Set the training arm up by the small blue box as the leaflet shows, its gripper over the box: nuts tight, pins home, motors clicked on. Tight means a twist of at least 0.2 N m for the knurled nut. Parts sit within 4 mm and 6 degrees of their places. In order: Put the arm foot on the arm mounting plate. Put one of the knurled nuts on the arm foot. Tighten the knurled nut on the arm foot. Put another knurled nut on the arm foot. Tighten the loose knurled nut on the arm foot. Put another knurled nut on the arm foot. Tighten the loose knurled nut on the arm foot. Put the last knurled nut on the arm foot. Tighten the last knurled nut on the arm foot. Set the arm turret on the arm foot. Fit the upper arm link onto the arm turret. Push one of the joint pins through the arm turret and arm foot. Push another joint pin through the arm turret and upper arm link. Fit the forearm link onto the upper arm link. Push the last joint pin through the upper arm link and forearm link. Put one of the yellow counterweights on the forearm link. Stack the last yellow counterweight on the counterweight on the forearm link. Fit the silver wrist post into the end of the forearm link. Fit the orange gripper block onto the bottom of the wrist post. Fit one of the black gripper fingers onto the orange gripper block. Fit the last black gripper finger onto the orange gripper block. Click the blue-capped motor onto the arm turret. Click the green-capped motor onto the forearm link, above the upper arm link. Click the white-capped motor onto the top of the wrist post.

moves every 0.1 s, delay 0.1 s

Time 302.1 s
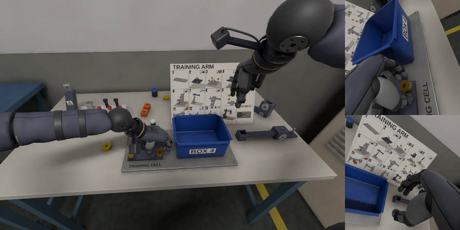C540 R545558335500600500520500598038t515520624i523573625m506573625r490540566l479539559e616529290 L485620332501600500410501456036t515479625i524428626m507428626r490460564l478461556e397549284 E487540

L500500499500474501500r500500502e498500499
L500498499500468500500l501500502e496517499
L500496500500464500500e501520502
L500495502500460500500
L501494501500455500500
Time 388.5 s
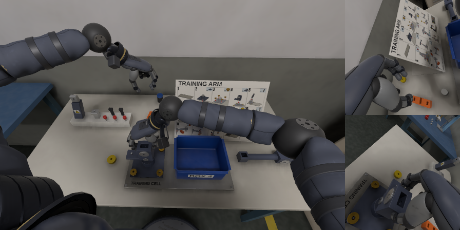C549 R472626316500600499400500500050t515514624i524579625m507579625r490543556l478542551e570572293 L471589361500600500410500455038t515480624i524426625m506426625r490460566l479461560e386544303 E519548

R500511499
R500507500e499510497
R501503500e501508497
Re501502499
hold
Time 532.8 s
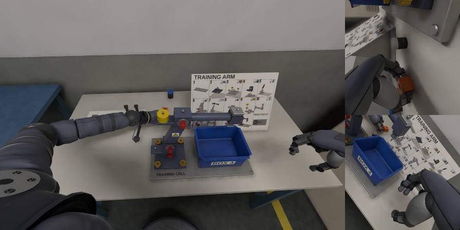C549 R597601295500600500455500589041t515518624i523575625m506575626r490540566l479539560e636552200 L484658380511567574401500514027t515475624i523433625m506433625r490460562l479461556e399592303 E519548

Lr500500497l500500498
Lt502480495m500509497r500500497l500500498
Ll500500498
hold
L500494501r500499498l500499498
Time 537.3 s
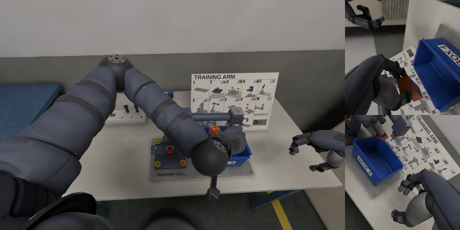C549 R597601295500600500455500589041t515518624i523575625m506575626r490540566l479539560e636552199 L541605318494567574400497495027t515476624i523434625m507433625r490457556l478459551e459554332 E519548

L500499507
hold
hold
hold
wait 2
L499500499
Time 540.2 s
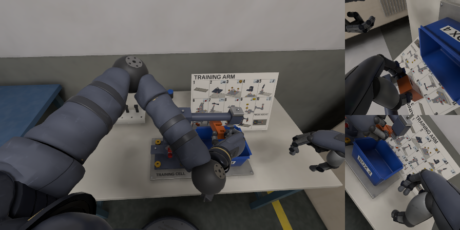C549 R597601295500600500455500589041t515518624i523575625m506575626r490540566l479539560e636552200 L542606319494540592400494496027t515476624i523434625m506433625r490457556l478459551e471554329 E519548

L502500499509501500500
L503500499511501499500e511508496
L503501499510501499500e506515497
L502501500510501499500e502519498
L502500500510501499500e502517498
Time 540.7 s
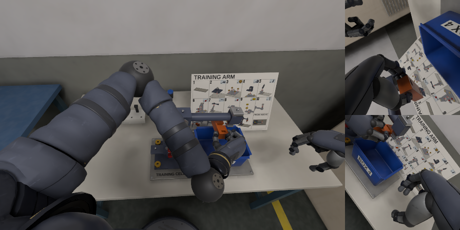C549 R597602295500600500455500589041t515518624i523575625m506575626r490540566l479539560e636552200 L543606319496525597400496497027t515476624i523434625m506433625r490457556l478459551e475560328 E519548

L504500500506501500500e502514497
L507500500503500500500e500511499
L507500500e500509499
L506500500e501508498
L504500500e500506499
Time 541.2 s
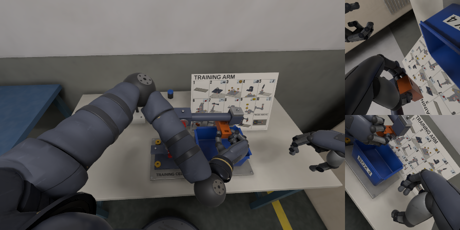C549 R597602295500600500455500589041t515518624i523575625m506575626r490540566l479539560e636552200 L546606319496517598400496497027t515476624i523434625m506433625r490457556l478459551e475566327 E519548

hold
hold
hold
L506500500e500507499
L513500500e500516497
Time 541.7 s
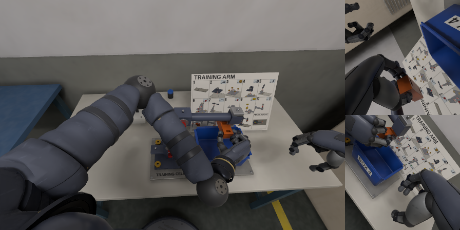C549 R597601295500600500455500589041t515518624i523575625m506575626r490540566l479539560e636552200 L548606319497517598400496497027t515476624i523434625m506433625r490457556l478459551e475567326 E519548

L513500500e501515496
L509500500e501510497
hold
hold
L500499500
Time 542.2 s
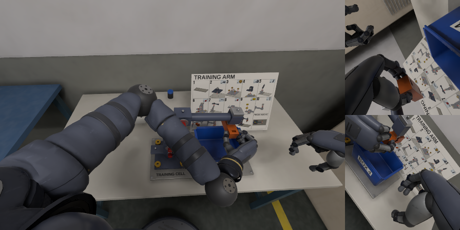C549 R597602295500600500455500589041t515518624i523575625m506575626r490540566l479539560e636552200 L552606319496517598400496497027t515476624i523434625m506433625r490457556l478459551e476572325 E519548

hold
hold
Lt500485497i499507499m500508497
Lt500499500i500501500m500501500
Lt500501500i500498500m500498500
Lt500502500i500497500m500497500
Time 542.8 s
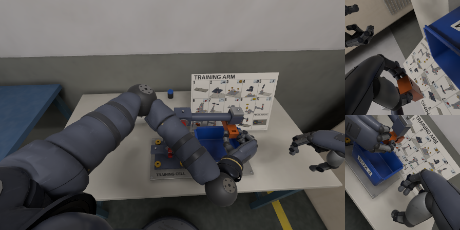C549 R597602295500600500455500589041t515518624i523575625m506575626r490540566l479539560e636552200 L552606320497517598400496497030t516478625i523433626m506433625r490457556l478459551e476572325 E519548

Lt500503500i500496500m500496500
Lt500507500i500492500m500493500r500501502l500501501
Li500492500m500492500r501503503l500502505
Lt499504500r500502506
Lt499500500r500501504
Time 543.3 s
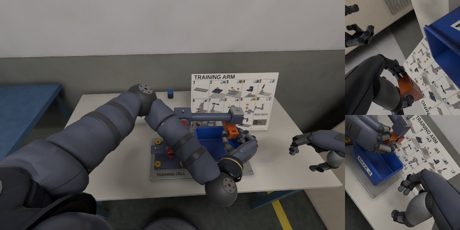C549 R597602295500600500455500589041t515518624i523575625m506575626r490540566l479539560e636552200 L552606320497517599400496497045t516484625i523424626m506424625r490459558l478460553e476572325 E519548

Lr500500503
L500497496r500500502l501500502
L500491489r500500502
L500486485r500500502
L501485485r500500502l500500502
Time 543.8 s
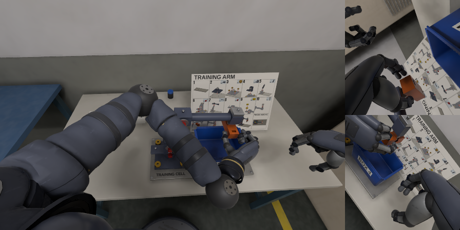C549 R597602295500600500455500589041t515518624i523575625m506575626r490540566l479539560e636552199 L552603316497517598400496497046t515484625i523423626m506422625r490460563l479461557e478572324 E519548

L501489489r500500502
L500496495r500500502l500500502
hold
L500500500
hold
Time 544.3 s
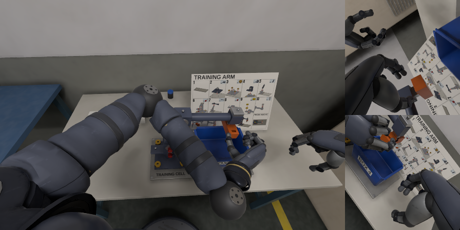C549 R597602295500600500455500589041t515518624i523575625m506575626r490540566l479539560e636552200 L553600313497517598400496497046t515484625i523423626m506422625r490460566l478461559e480572324 E519548

R500497500 L500498500
R500491500e500492500 L500491500e500490501
R500483500e500483500 L499483500e500481501
R499477500e500479500 L499477500e500477501
R499476499e500481500 L499476500e499479501
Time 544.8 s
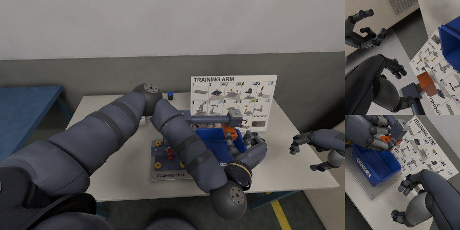C549 R597600295500600500455500590041t515518624i523575625m506575626r490540566l479539560e636552200 L553598313497517599400496497046t515484625i523423626m506422625r490460566l478461560e480570324 E519548

R499479499e500481500 L500478500e499481500
R500480500e500479500 L500480500e500480500
R500481501e500480500 L500482500e500480500
R500486500e500481500 L500486500e500482499
Re501489500
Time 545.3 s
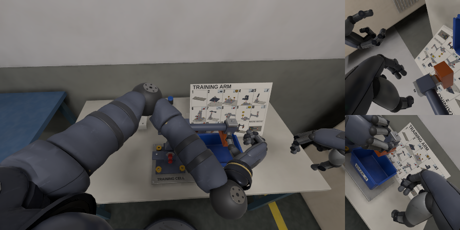C549 R597601295500600500455500589041t515518624i523575625m506575626r490540566l479539560e636552200 L553599313497517598400496497046t515484625i523423626m506422625r490460566l478461560e480571324 E519548

R500499500
hold
hold
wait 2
Lt500504501i499495501m499506498
Lt500513501i497485501m499518487
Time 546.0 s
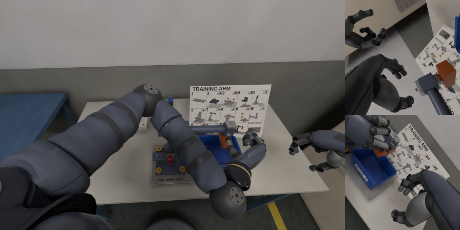C549 R597602295500600500455500589041t515518624i523575625m506575626r490540566l479539560e636553200 L553600313497517599400496497047t515484625i523422626m506424625r490460566l478461560e480571324 E519548

Lt500522500i495479500m499530469
Lt500524498i494479498m500526459
Li494486497m501515467
hold
Lm501502493
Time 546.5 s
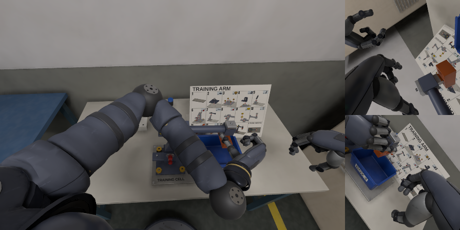C549 R597602295500600500455500589041t515518624i523575625m506575626r490540566l479539560e636552200 L553600313497517599400496497071t515511623i515395624m506456580r490460566l478461560e480571324 E519548

Lm500500495
L498498501499500500500t500491501i500505501m500500496
L492491507495500500500t500484501i500512501
L485483516491500500500i500512501
L474480527487499500500t500488500i500509500
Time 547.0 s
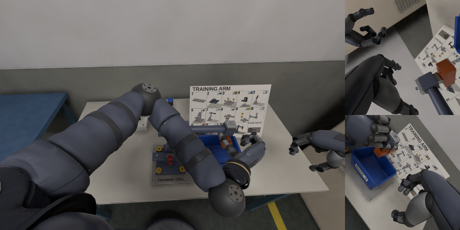C549 R597602295500600500455500589041t515518624i523575625m506575626r490540566l479539560e636553200 L550597315497522598400496497055t515500624i515405626m506457575r490460566l478461560e473569327 E519548

L465480535485499499500t500487500i500509499e438484518
L458483540483499499500t500485500i500511500e425481514
L455487542483499499500t500487500i500511500e417483506
L454493543483499499500t500491500i500512500e415485496
L454497543484499499500t500499500i500506500
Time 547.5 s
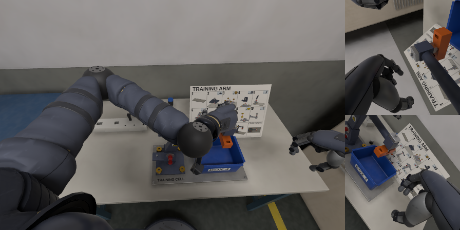C549 R597601295500600500455500589041t515518624i523575625m506575626r490540566l479539560e636552199 L529590334496550587400497497028t515481624i515420626m506457574r490460566l478461560e433560331 E519548

L454501543484499500500t500499500i500506500
L453504543484500500500
L453507542484500499500t501489498i501513498m500500498r500500498l501500498
L453510541485499499500t501496499i501505499m500500499r500499500l501500500
L454514540485499499500t501488498i501512498m500500498r500500498l500500498
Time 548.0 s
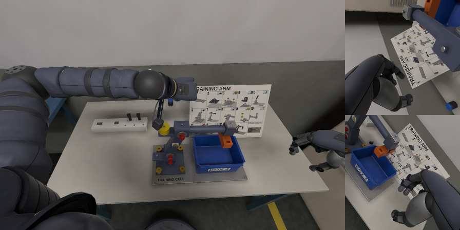C549 R597601295500600500455500589041t515518624i523575625m506575626r490540566l479539560e636552200 L501593359495575566400497496013t515474623i516434624m506457573r490460565l479461558e400556317 E519548

L454517539484499499500t499505501i499494501m500500501r500500501l500500501e474493481
L454520538484499499500t500505501i499494501
L454523537484499499500
L455528534484499499500
L456532531484499499500t500501500
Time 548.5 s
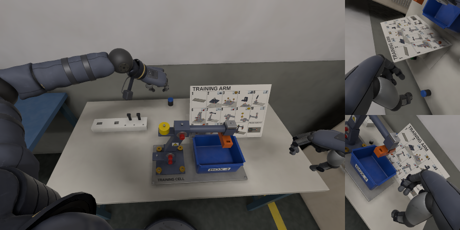C549 R597601295500600500455500590041t515518624i523575625m506575626r490540566l479539560e636552200 L477604377496590543400498495020t515478624i515429625m506457574r490460566l479461559e392555310 E519548

L458537527484500499500
L460541523485500499500
L463546518485499499500
L467548512486499499500
L474547506488500499500e520518511
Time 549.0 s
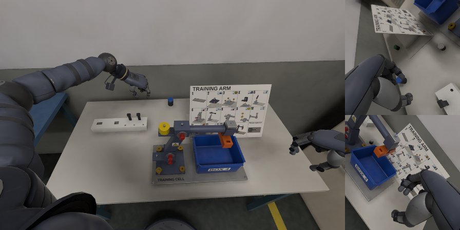C549 R597601295500600500455500590041t515518624i523575625m506575626r490540566l479539560e636552200 L456627388499599514400500494020t515478624i515428625m506457574r490460566l479461559e398565314 E519548

L481542501490499500500
L488532498493499500500
L494522496496500500500
L497510498
hold
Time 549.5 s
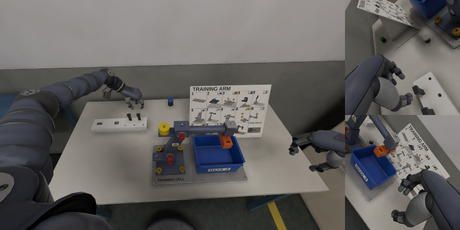C549 R597602295500600500455500589041t515518624i523575625m506575626r490540566l479539560e636552199 L448645387500600500400500494020t515478624i515428625m506457574r490460566l479461559e405573317 E519548

hold
L500501500
L500508500
L501516500
L501520500
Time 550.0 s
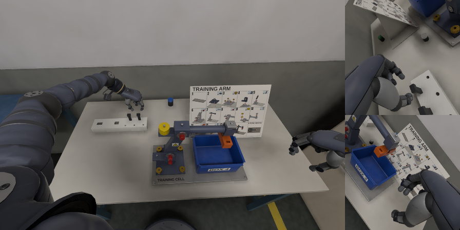C549 R597602295500600500455500589041t515518624i523575625m506575626r490540566l479539560e636553200 L448649387500600500400500494020t515478624i515428625m506457574r490460566l479461559e407575318 E519548

L500521500
L500517500
L500511500
L500506500
hold
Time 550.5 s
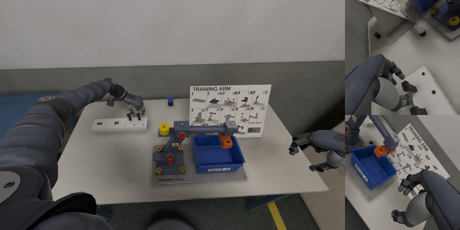C549 R597602295500600500455500589041t515518624i523575625m506575626r490540566l479539560e636553200 L448657387500600500400500494020t515478624i515428625m506457574r490460566l479461559e410579318 E519548

hold
Lt500496500i500504500
Li500505500
Lt500496500i500505500
Lt500496500i500505500
L500500500499500500500i500505500
